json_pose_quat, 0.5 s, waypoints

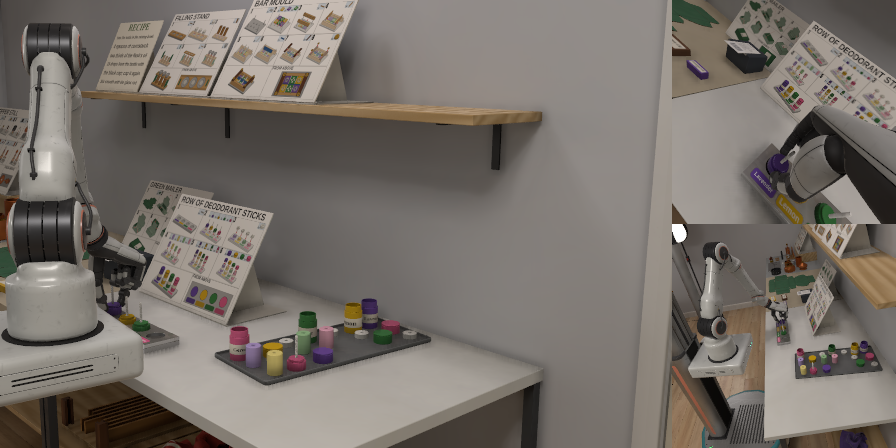R 338 475 58, -1 10 -99, 91 42 4, 20, tips 21 38 176, 21 94 178, 9 64 89, -15 61 79, -31 59 72. Base. Camera -337 -1416 626, 57 80 -19, 82 -58 1
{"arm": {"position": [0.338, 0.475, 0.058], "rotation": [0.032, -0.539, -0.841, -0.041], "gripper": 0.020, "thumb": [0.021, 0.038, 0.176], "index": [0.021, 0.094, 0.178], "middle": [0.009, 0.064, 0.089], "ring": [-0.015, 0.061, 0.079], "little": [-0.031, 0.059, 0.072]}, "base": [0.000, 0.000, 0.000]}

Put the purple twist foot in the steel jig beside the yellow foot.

{"arm": {"position": [0.339, 0.474, 0.057], "rotation": [0.019, -0.539, -0.841, -0.035], "gripper": 0.005, "thumb": [0.022, 0.050, 0.173], "index": [0.023, 0.083, 0.175], "ring": [-0.015, 0.062, 0.079], "little": [-0.030, 0.059, 0.072]}}
